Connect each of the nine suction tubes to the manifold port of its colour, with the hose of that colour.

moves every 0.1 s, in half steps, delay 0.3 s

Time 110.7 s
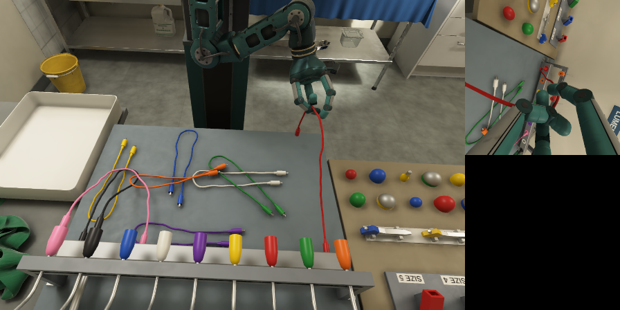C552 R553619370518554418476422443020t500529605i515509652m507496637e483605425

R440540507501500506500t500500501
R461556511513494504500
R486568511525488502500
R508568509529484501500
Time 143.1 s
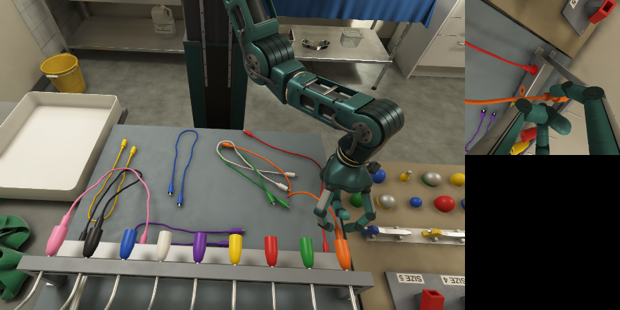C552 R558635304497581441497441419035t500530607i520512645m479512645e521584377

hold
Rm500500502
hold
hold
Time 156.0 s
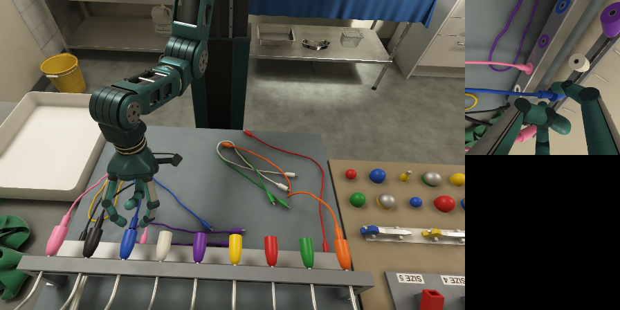C552 R450635307498575434497434425036t500530607i521512652m479512652e473594393

R499502508
hold
hold
hold
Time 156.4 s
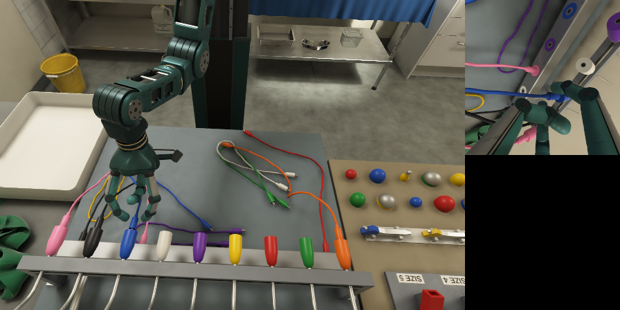C552 R450637311498575434498434425035t500530607i521512652m480512652e474596396

hold
Ri486492498m516491496
Ri479488490m521488489
Ri479488489m521488488
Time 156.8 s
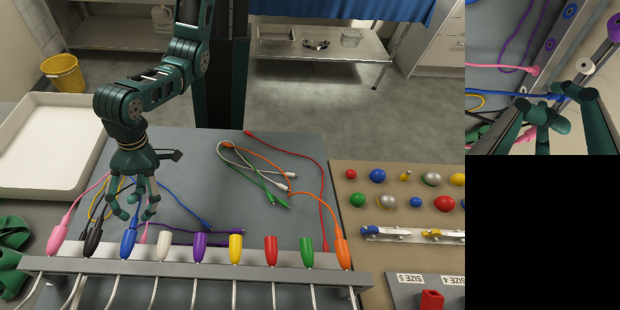C552 R450637311498575434498434425035t500530607i521512652m480512652e474596396

Ri479488485m519489486
Ri480488484m520488484
hold
Rm520489484
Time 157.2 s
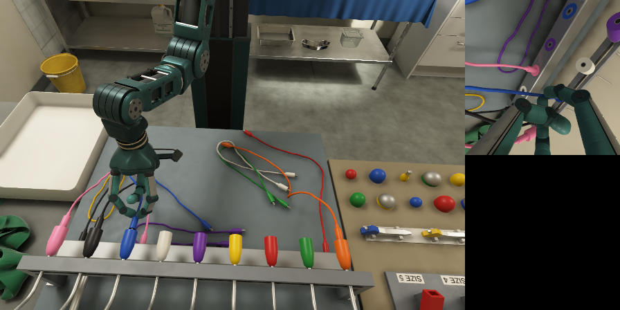C552 R450637311498575434498434425017t500530607i510505649m492505648e474596396

Rt500500499
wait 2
R501498494
R499498486
R500494478
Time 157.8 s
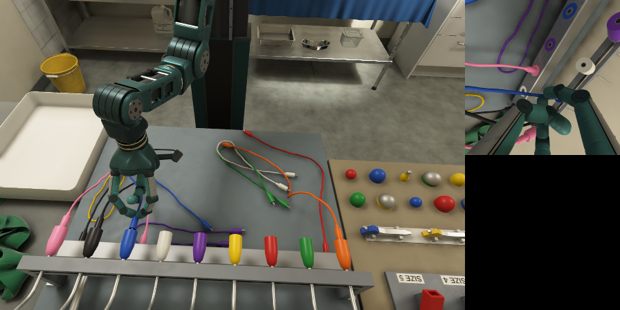C552 R450637311498575434498434425016t500530606i509505649m492504648e474596396

R498488470t500500501
R499486462496502501500
R498488456
R496486454
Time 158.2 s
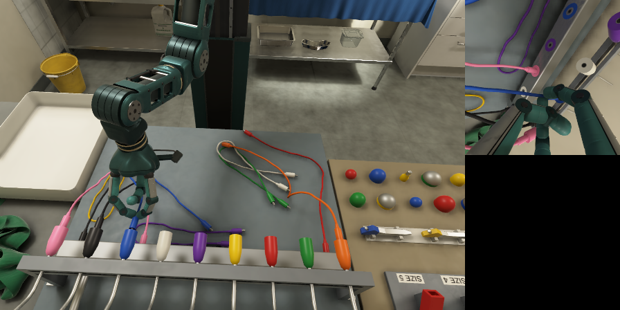C552 R450637311498576435497435424016t500530606i509505648m492504647e474595395

R497490460t500500499
R496490458
R497490462
R499492484
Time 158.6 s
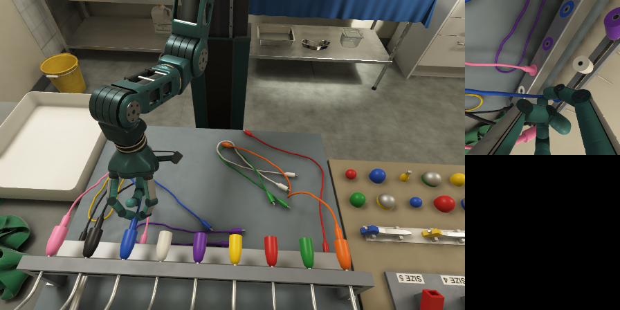C552 R450636309498576436497436424016t500530607i509505647m492504647e473594392

R499496506
R500498502
R501498494t500500501
R501496492
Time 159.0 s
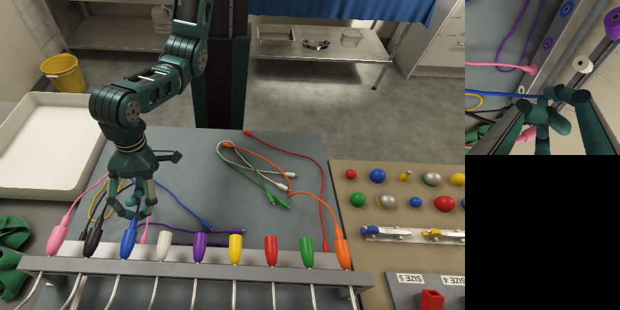C552 R450636309498576435497435424016t500530606i509505647m492504647e473594393

hold
hold
Rt500500499
Ri496498496m503498497
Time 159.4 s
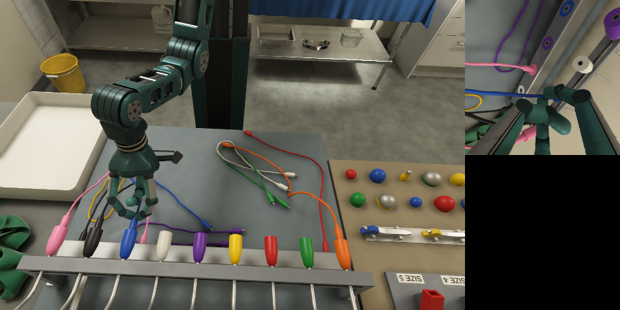C552 R450636309498575434497434425016t500530607i509505648m492504647e474595394

Ri511506498m489506498
hold
Rt500500501i511506498m489506498
Ri513507499m488507502
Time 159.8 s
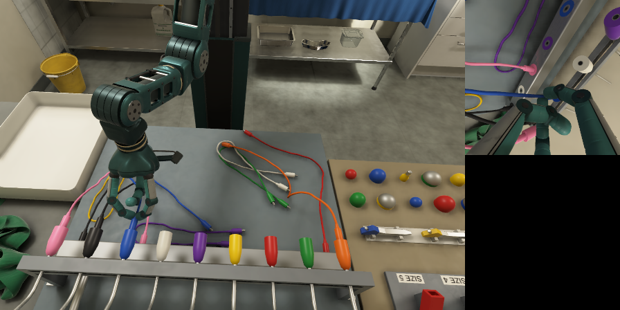C552 R450636309498575434497434425017t500530606i509505648m492505647e474595394

R500500500i506503504m495503505
Ri499499505m500500505
Ri494497504m503498504
Ri496498504m502499503
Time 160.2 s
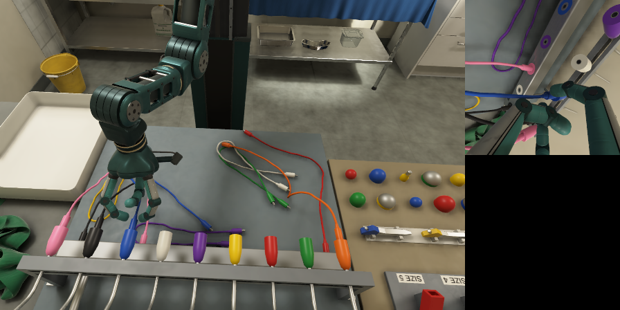C552 R450636308498575434497433425035t500530606i521512644m480511645e473595394

hold
hold
hold
R509484515496494501500
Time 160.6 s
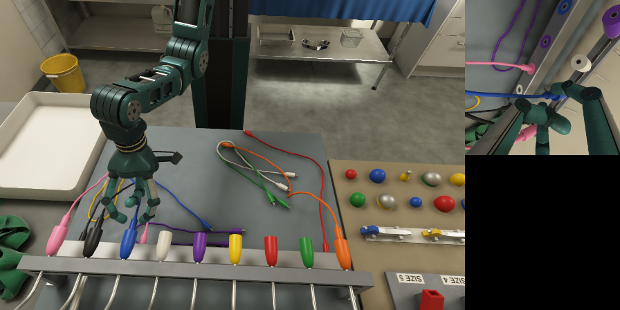C552 R450636308498575433497433425035t500530607i520512650m479512651e473595394

R519470527494488501500
R535472522494478501500
R547482510494470503500
R551500503498466502500
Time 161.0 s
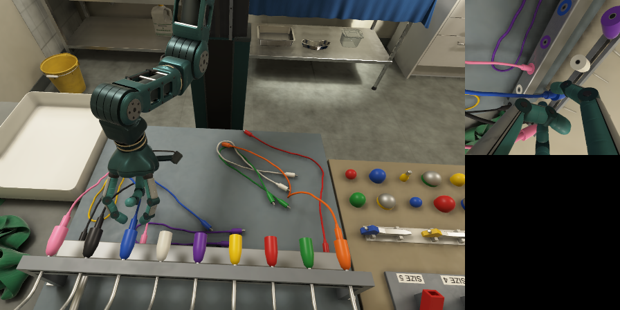C552 R451634309499574433499433426035t500530607i521512652m479512652e474596395

R554516504504466501500
R550530509508468501500
R549540513511468502500
R548548516511468504500
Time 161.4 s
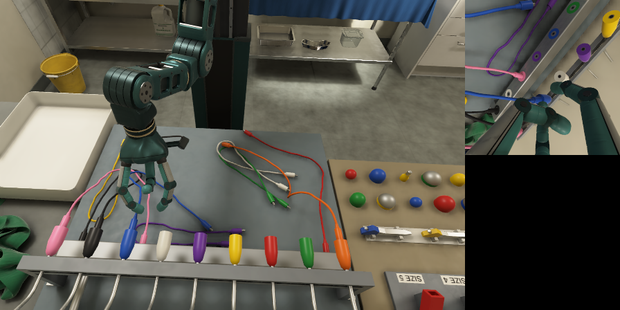C552 R460630313512572431514430430035t500530607i520512652m479512652e476598399

R548552516513468504500
R548556516513468506500
R543558514513470506500
R537558512511476506500
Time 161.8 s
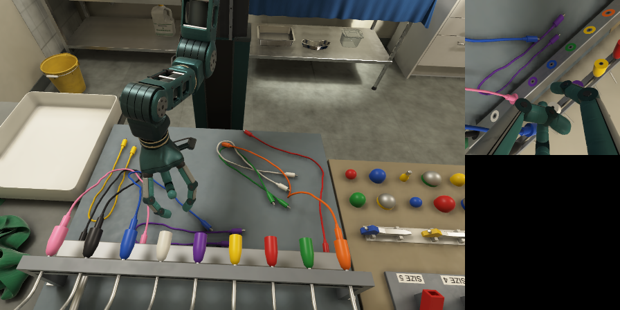C552 R472639315526577441533436431035t500530607i520512652m479512652e479598399

R526552509507482505500
R513532506
hold
R500500500500500500500
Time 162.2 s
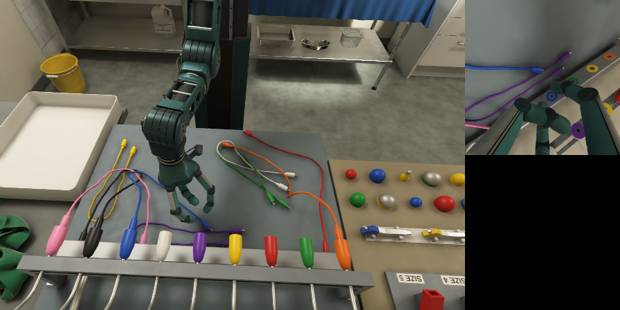C552 R482652319534583456550444434035t500530607i520512652m479512652e482598398

hold
R500500500500498500500
R503508506500492500500
R504520511500484500500
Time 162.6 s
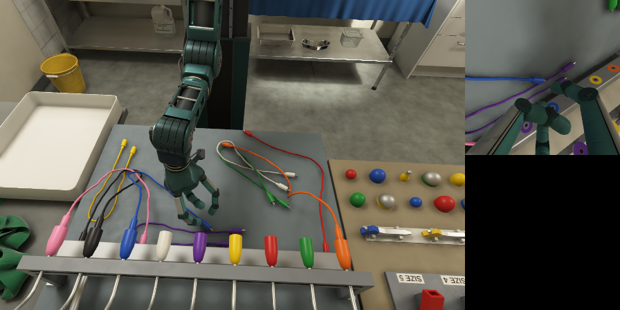C552 R483656320535584458554445436035t500530607i520512652m479512652e483598398

R505534513500480500500
R504542509500484500500
R498536498500490500500
R490524488
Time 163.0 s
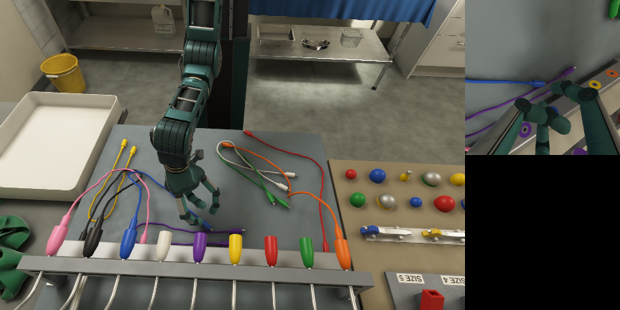C552 R484658321538584461558446439035t500530607i520512652m479512652e483598398

R485516484
R487510486
R495504493
R503500504
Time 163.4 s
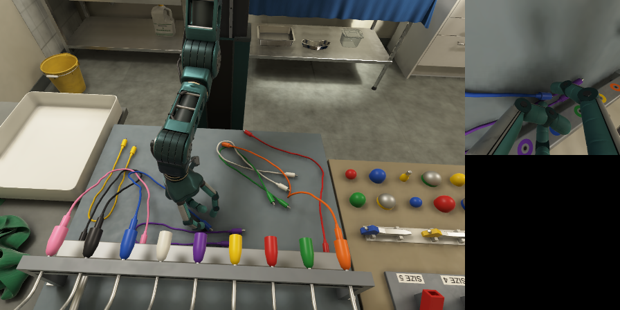C552 R484666321541584464563445445035t500530607i520512652m479512652e482597396

hold
hold
hold
hold
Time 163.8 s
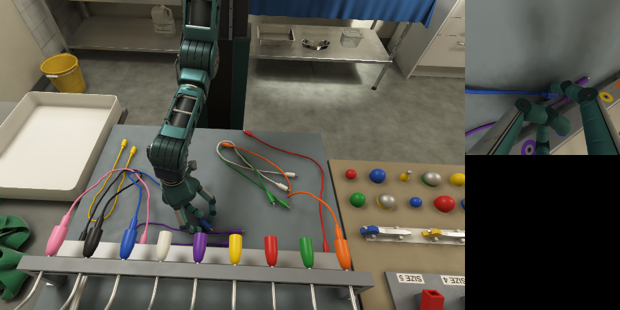C552 R482667320541584464563445444035t500530607i520512652m479512652e481596394

Ri485491497m514492499
Ri479488489m520488490
Ri479488488m521488488
Ri479488485m522488485
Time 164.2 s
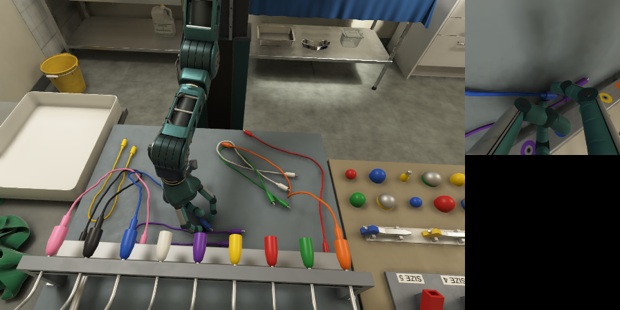C552 R482667320541584464563445444035t500530607i520512652m479512652e481596395

Ri479488484m521488485
Rm521488485
hold
Rt500500499
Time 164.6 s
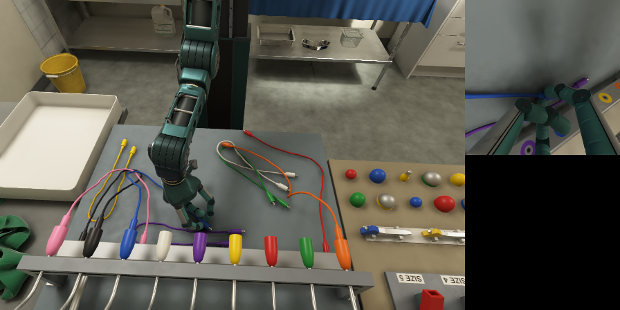C552 R483667320541584464563445444021t500530607i511506649m488507650e481596395

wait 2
R500480500500504500500
R500460500500508500500
R504456497500518500500
R505464495500530500500
R505474495500536500500
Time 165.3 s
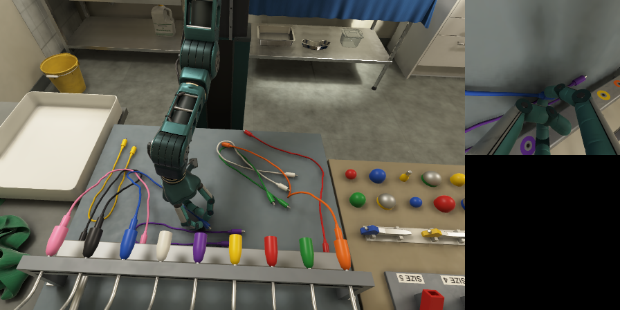C552 R482664320540584463562445443021t500530606i511506649m488507650e481596395

R505482495500536500500
R505486493500536500500
R505490493500536500500
R505492493500536498500
